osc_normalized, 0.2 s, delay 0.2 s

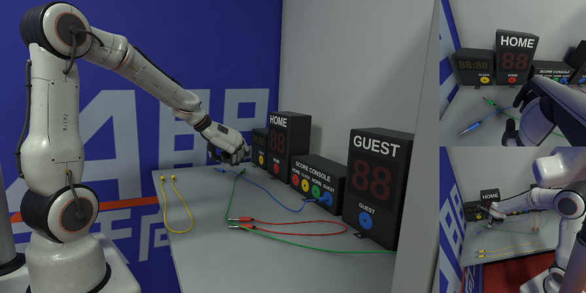R 632 153 71, 29 33 -90, 72 -69 -2, 18, tips 24 39 154, 24 94 157, 9 62 105, -14 57 94, -30 55 85. Base. Camera -2 -652 363, 58 79 -22, 80 -59 0

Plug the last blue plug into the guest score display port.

[0.053, 0.128, -0.093, -0.014, 0.000, 0.105, 0.73, 0.000, 0.000, 0.000, 0.000, 0.000, 0.000, 0.000, 0.000, 0.000, 0.000, 0.000, 0.000, 0.000, 0.000, 0.000, 0.000, 0.000, 0.000]
